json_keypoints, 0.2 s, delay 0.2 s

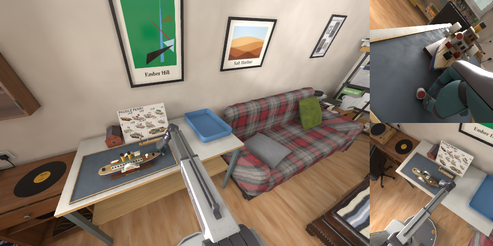R 743 95 24, 9 3 -100, -28 96 0, 0, tips 16 42 122, 16 61 122, 6 36 84, -8 30 73, -17 30 64. Base. Camera 37 143 812, 77 -26 -58, -32 -95 0
{"arm": {"points": [731.8, 91.6, 143.4, 745.9, 85.5, 24.0, 740.3, 104.7, 24.0], "thumb": [15.5, 41.7, 121.8], "index": [15.9, 61.3, 122.1], "middle": [5.9, 36.1, 83.9], "ring": [-8.1, 29.9, 72.7], "little": [-16.7, 30.4, 64.0]}, "base": [0.0, 0.0, 0.000]}

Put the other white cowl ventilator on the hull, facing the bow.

{"arm": {"points": [732.2, 91.1, 159.4, 746.3, 84.7, 39.9, 740.6, 104.4, 40.0], "thumb": [16.5, 57.7, 114.8], "index": [17.9, 49.1, 118.4], "middle": [7.1, 33.9, 79.2], "ring": [-8.0, 28.3, 66.6], "little": [-15.7, 30.4, 60.0]}, "base": [0.0, -0.1, 0.000]}
